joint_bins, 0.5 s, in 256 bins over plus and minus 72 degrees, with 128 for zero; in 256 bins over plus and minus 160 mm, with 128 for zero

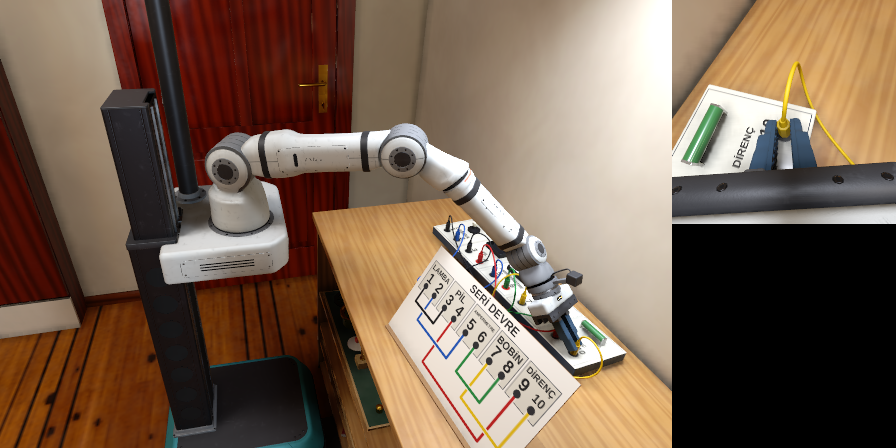R joints 24 75 58 -71 28 98, 768 -423 55, 33 -63 -70, -88 -47 1, 12. Torso joints 574. Base. Camera 85 -1037 817, 18 83 -53, 98 -20 2

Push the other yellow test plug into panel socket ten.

128 128 128 128 128 128 75 128 128 128 128
